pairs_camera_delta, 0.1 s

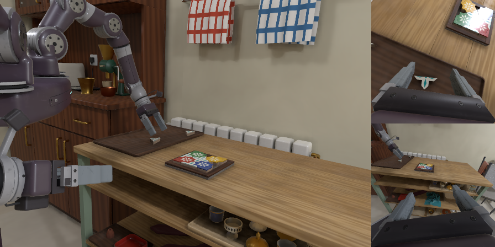R -182 94 504, 54 10 83, 84 -13 -53, 94. L -121 28 1220, 49 87 -4, -40 19 -90, 88. Base. Camera 1120, 4 -97 -22

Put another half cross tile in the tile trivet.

R: position x=+0 y=+0 z=+0 | L: position x=-10 y=+7 z=+19 rotation rx=+0.1 ry=-0.5 rz=+0.1 | base forward=+0 left=+0 turn_left=+0.0
